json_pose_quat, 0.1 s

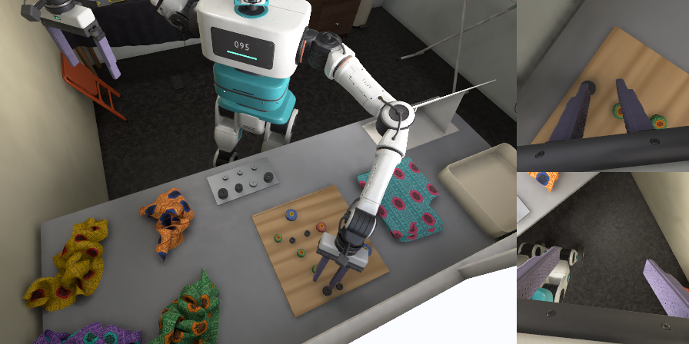R 385 -356 424, 0 0 -100, 0 -100 0, 128. L 630 458 72, 41 -4 -91, -7 -100 1, 40. Base. Camera 858 283 954, -50 -14 -85, -34 94 5
{"right": {"position": [0.385, -0.356, 0.424], "rotation": [0.000, 1.000, 0.000, 0.001], "gripper": 0.128}, "left": {"position": [0.630, 0.458, 0.072], "rotation": [0.012, 0.977, -0.035, 0.208], "gripper": 0.040}, "base": [0.000, 0.000, 0.000]}

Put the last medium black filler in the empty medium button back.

{"right": {"rotation": [0.000, 1.000, 0.000, 0.000]}, "left": {"position": [0.644, 0.482, 0.057], "rotation": [0.008, 0.977, -0.035, 0.210]}}
